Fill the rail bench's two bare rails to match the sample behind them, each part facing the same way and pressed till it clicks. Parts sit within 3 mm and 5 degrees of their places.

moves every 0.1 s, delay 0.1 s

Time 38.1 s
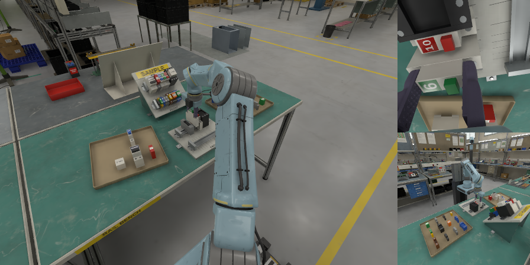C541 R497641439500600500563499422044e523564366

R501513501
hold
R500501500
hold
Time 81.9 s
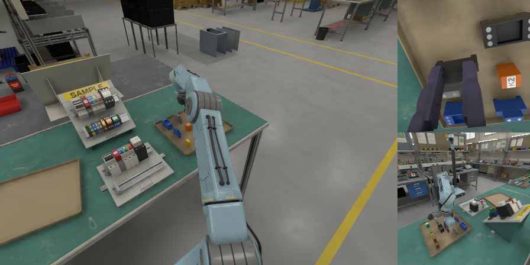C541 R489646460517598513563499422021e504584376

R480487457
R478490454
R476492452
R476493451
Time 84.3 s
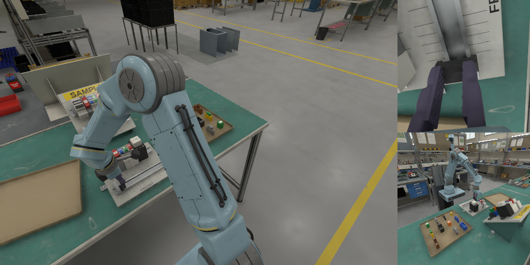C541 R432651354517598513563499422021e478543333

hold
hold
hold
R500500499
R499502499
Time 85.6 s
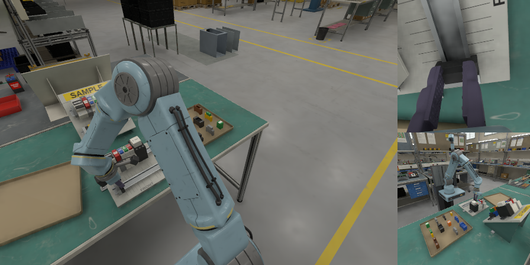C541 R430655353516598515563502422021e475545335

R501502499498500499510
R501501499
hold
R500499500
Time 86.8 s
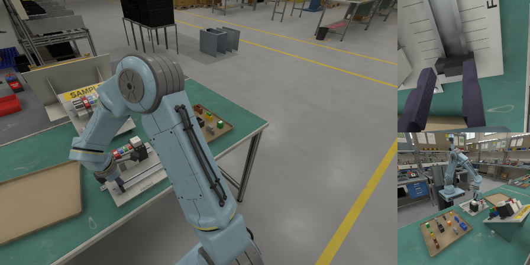C541 R432649354517598513563500422031e479542333

R529481536499500501500
R533489541499500501500
R533494543499500502500
R533497542498500502500
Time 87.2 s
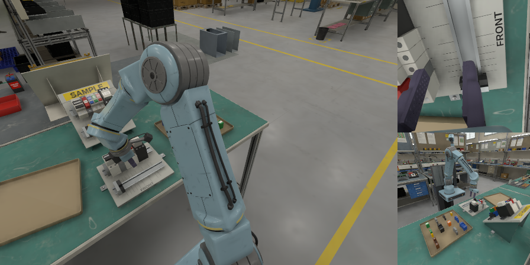C541 R443641368515598513563500422039e491538333

R533499542498500502500
R534500542499500502500
R533500542499500502500
R533500542498500502500
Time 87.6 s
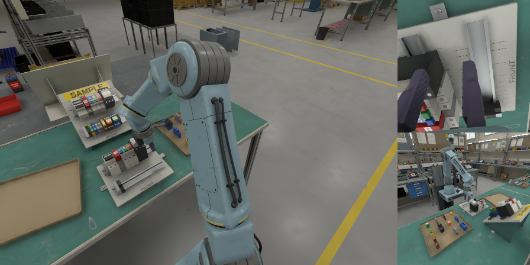C541 R458640386512599510563500422039e501539339

R533501542498500502500e524513521
R532501541498500502500
R532502541498500503500
R533502542498501503500
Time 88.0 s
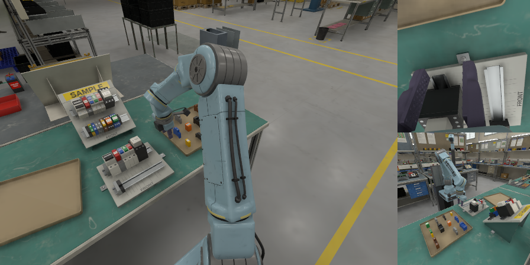C541 R472640404509599507563500422039e511544348

R534501543498501502500
R533501542498500502500
R532501541499500502500
R533501541499500502500
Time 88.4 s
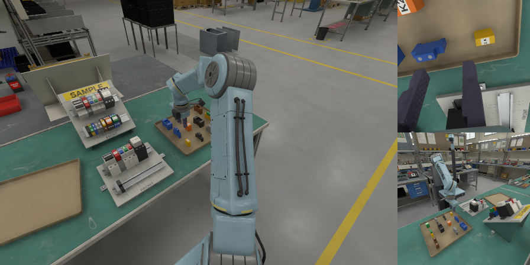C541 R487640422505600503563499422039e519553357

R534501542499500502500
R534502542499500502500
R533503541499500502500
R530505538499500501500
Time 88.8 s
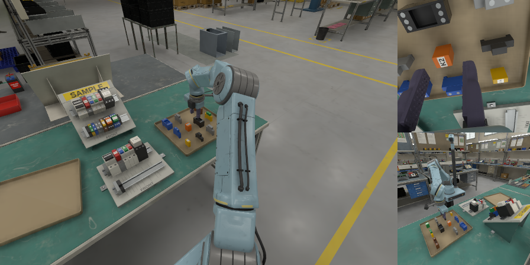C541 R502641440502600501563500422039e524565366

R528506535499500501500
R523509530
R521513526
R513515518
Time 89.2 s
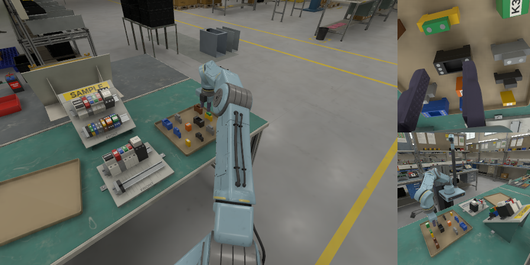C541 R514644456500600499562500422039e525582376

R506515509
R502510503
hold
R500501500
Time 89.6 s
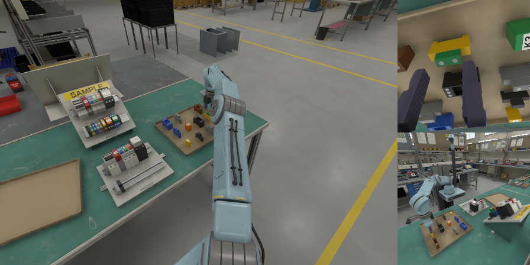C541 R518649461500600500563500422039e524592380

hold
hold
R500505500
R500510500500499500500
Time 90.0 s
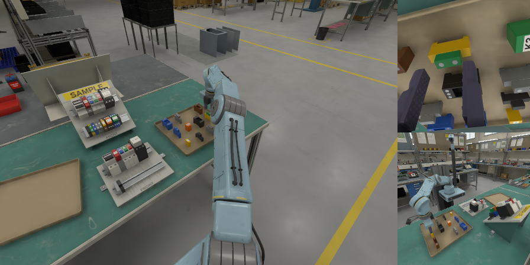C541 R518650461500600500563500422039e524592380

R500513500
R500511500
R500508500
R499504501500500500482
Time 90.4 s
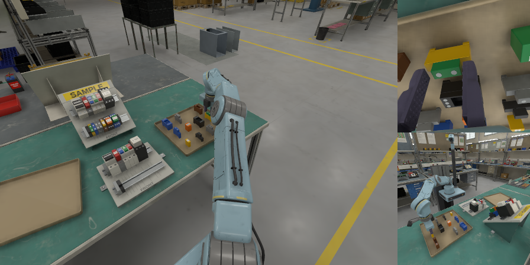C541 R518654460500600500563500423039e524594380

R499502501
R499501501
hold
hold
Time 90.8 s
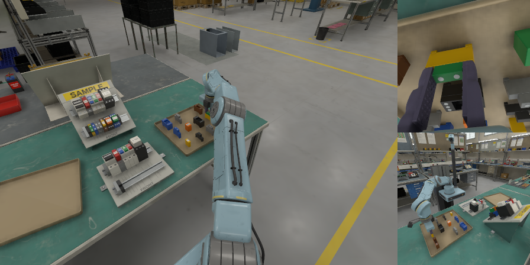C541 R517655461500600500563500422030e524595380

hold
hold
R500501500500500500490
R500500500
R500494500
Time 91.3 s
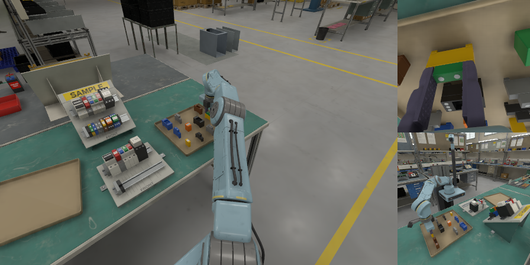C541 R517655461500600500563500422029e524595380

R499485499
R493475492
R487472483
R481476474e507455482
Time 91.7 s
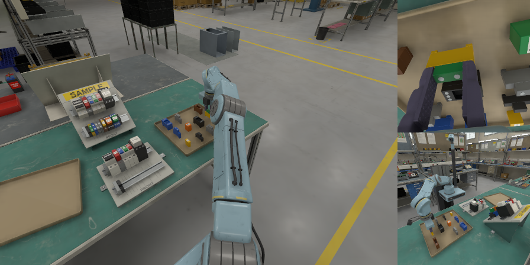C541 R516650459500600500563500422029e524590379

R477483468e507455479
R472488463e503457477
R469491459e499461477
R468494458e497465477
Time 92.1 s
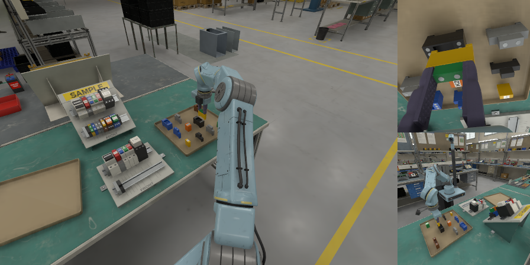C541 R506642446500600500563500423029e526571370

R467497457
R466498456
R466498456
R467498457
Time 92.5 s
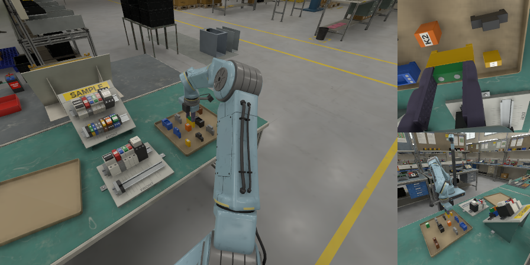C541 R492640428500600500563500423029e523557360

R467498457
R467498457
R468498458
R467498456
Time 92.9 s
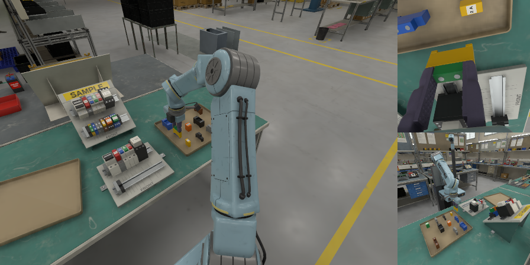C541 R477639409500600500563500423029e517547351

R467498456
R468498457
R467498457
R467499456
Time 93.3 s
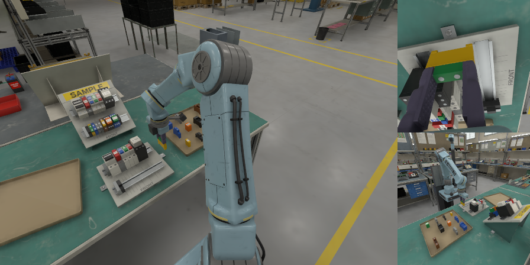C541 R463638390500600500563500423029e510541343

R467501457e483493487
R467504458e482495489
R467507458500500500500e479497490
R469510461e478500493
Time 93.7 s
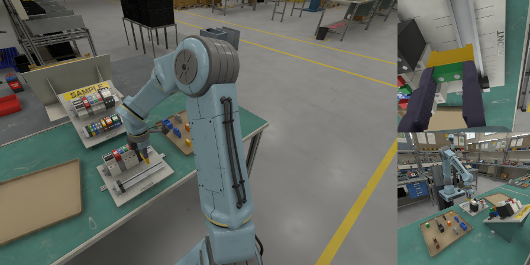C541 R449639371500600500563500423029e502537337

R473513467e478503497
R478516475e480506501
R484518483
R490517490
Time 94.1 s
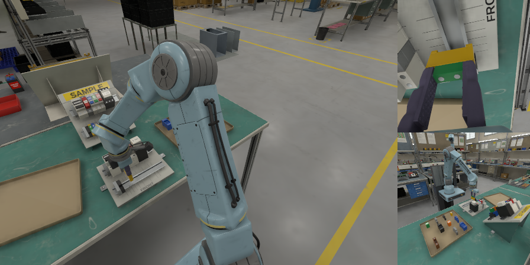C541 R436645357500600500563500423029e492539335

R493513494
R496507497
R499502499
hold
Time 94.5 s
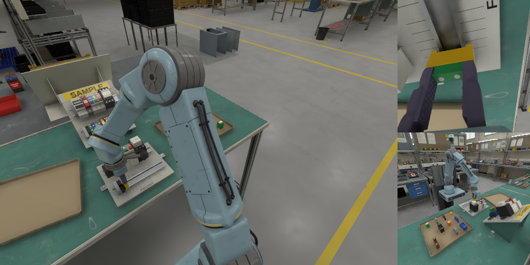C541 R433650354500600500563500423029e488541337

R500500500
hold
R499501500
R498502499
R499505499
R500509499
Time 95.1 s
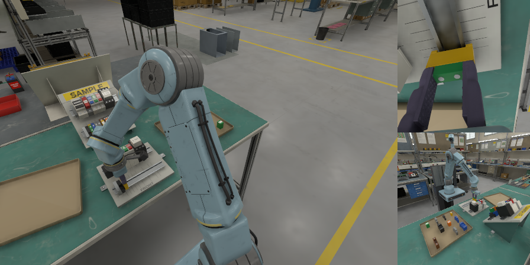C541 R433651354500600500563500423029e487542337

R500510500
R501510501
R501510500
R501511500
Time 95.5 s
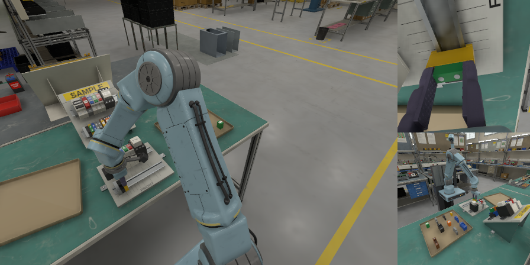C541 R432653354500600501563501423029e485543338

hold
hold
R501506500
R501502500499500499510
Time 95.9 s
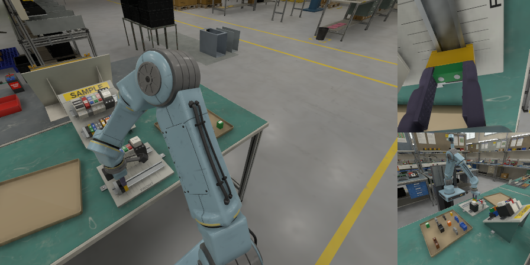C541 R432653354499600501563501423029e485542338

hold
R500500500
hold
hold
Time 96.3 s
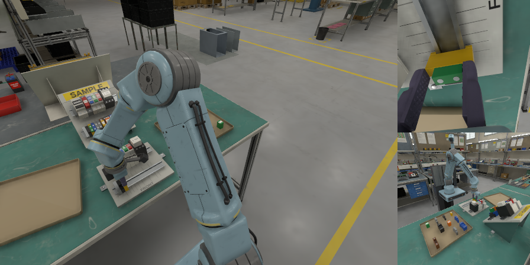C541 R433653353500600500563500423039e486543338

R501500499
R501499498
R501493498
R501485500
R503474505
